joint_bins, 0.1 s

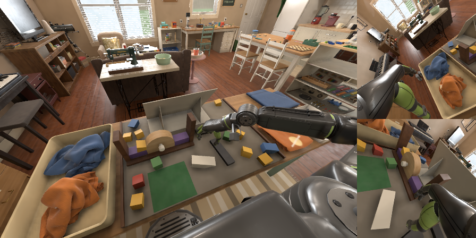R joints 85 87 -101 127 84 -40 -2, 366 -276 898, -3 3 -100, 75 66 0, 62, tips 15 8 125, 24 85 125, 7 85 126, -10 40 66, -21 39 59. L joints -12 85 69 120 98 -109 27, 295 414 1196, 0 0 -100, -100 0 0, 96, tips 15 12 123, 23 -106 124, 6 -106 125, -10 -40 66, -21 -39 60. Torso joints 405. Base. Head -20 45. Camera 97 -28 1382, 66 -24 -71, -34 -94 0

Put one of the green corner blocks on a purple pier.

128 129 128 130 122 127 135 165 128 128 128 128 128 128 128 128 128 128 128 128 128 128 128 128 128 128 128 128 128 128 255 128 128 128 128 128 128 128 128 128 128 128 128 128 128 128 128 128 128 128 128 128
